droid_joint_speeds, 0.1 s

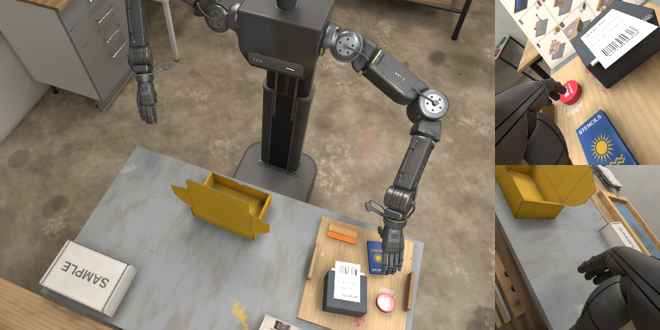R joints 16 115 -55 129 92 -9 -6, 342 -382 1046, 0 0 -100, 90 44 0, 81, tips 12 -11 103, 18 89 104, 3 89 105, -10 90 102, -24 87 86. L joints 35 72 -55 81 54 -38 38, 521 511 944, -1 0 -100, -96 -30 1, 81, tips 13 31 89, 18 -110 90, 3 -111 91, -11 -111 88, -26 -105 69. Torso joints 856. Base. Camera 1042 275 2109, -49 -20 -85, -37 93 -1

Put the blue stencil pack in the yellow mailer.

[0.00, 0.00, 0.01, 0.00, -0.01, 0.00, 0.02, 0.01, 0.000, 0.000, 0.000, 0.000, 0.000, 0.000, 0.000, 0.000, 0.000, 0.000, 0.000, 0.000, 0.000, 0.000, 0.000, 0.00, 0.00, 0.00, 0.00, 0.00, 0.00, 0.00, 0.00, 0.000, 0.000, 0.000, 0.000, 0.000, 0.000, 0.000, 0.000, 0.000, 0.000, 0.000, 0.000, 0.000, 0.000, 0.000, 0.000, 0.000, 0.000, 0.00]
